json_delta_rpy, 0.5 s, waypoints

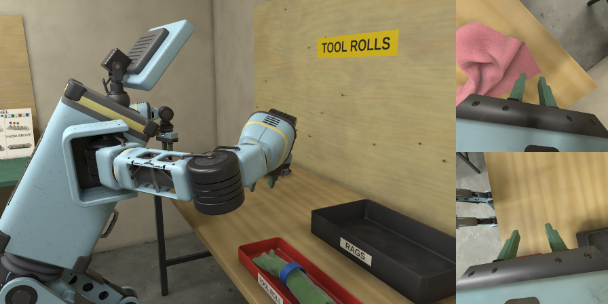R 475 -265 162, 1 46 -89, 100 0 1, 52. L 410 589 63, -1 1 -100, -46 89 1, 26. Base. Camera 11 -1136 501, 37 90 -24, 92 -39 -2

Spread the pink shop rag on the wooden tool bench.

{"right": {"position": {"x": 3.1, "y": 22.6, "z": 0.0}, "rotation": {"roll": 2.9, "pitch": -0.1, "yaw": 0.0}, "grip": 0.45}, "left": {"position": {"x": -0.3, "y": 4.5, "z": -22.0}, "rotation": {"roll": 0.1, "pitch": -0.2, "yaw": -0.1}}, "base": {"forward": -0.1, "left": 0.2, "turn_left": 0.0}}
